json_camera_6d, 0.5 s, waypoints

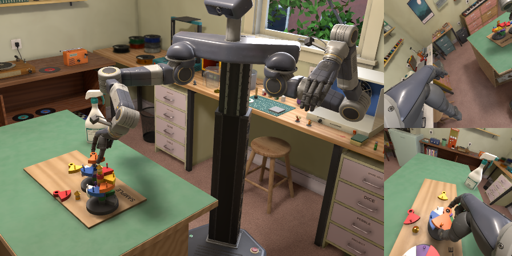R -363 105 1487, -36 91 23, -47 -38 79, 39, tips 15 10 124, 15 85 125, 7 45 63, -10 42 56, -22 42 51. L 390 -86 1279, -8 91 42, 63 -27 73, 96, tips 15 12 123, 21 -106 124, 4 -106 125, -13 -107 122, -28 -104 102. Base. Camera 885, 3 -91 -42
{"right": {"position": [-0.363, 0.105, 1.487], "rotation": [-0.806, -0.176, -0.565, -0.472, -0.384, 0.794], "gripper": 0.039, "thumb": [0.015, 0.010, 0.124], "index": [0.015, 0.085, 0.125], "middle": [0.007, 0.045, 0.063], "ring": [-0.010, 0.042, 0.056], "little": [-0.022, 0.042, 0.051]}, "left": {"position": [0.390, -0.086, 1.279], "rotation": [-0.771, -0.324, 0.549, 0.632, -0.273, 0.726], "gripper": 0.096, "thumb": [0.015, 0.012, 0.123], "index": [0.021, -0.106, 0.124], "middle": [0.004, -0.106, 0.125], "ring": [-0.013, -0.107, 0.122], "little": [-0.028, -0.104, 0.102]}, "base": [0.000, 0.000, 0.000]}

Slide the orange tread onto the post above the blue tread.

{"right": {"position": [-0.363, 0.126, 1.496], "rotation": [-0.807, -0.175, -0.564, -0.472, -0.384, 0.794], "gripper": 0.025, "thumb": [0.016, 0.021, 0.124], "index": [0.016, 0.074, 0.125], "middle": [0.007, 0.044, 0.063], "ring": [-0.010, 0.042, 0.056], "little": [-0.021, 0.041, 0.051]}, "left": {"position": [0.391, -0.086, 1.278], "rotation": [-0.771, -0.323, 0.549, 0.631, -0.275, 0.725], "gripper": 0.096, "thumb": [0.015, 0.012, 0.123], "index": [0.021, -0.106, 0.124], "middle": [0.004, -0.106, 0.125], "ring": [-0.013, -0.107, 0.122], "little": [-0.028, -0.104, 0.102]}, "base": [0.000, 0.000, 0.000]}
